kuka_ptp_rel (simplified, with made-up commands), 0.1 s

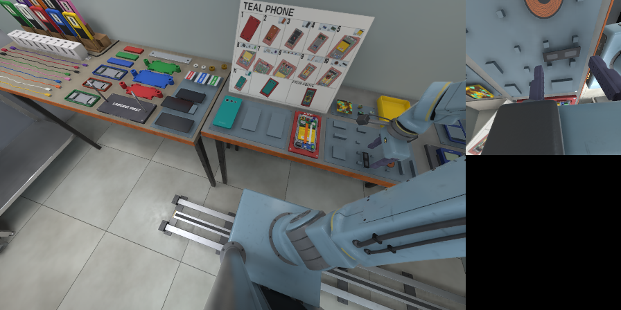R joints 43 9 20 124 -19 55 53, 391 -157 866, 1 0 -100, -100 -3 -1, 64. Torso joints 343. Base. Camera 1 204 1310, 44 14 -89, 31 -95 0

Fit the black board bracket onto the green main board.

PTP_REL {A1 0.01, A2 0.03, A3 -0.02, A4 0.06, A5 0.02, A6 -0.09, A7 0.00}
